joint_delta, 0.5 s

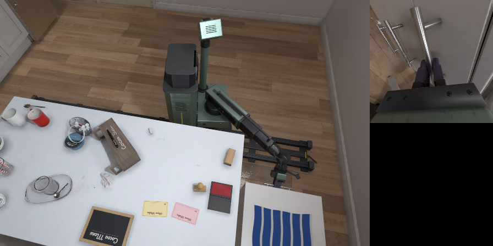R joints 49 90 90 -37 -63 -31, 412 -564 27, -11 -69 -72, -12 -71 70, 12. Torso joints 178. Base. Camera -90 -958 1426, -5 51 -86, 100 5 -3

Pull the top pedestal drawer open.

R488495495493494513489 B500500500
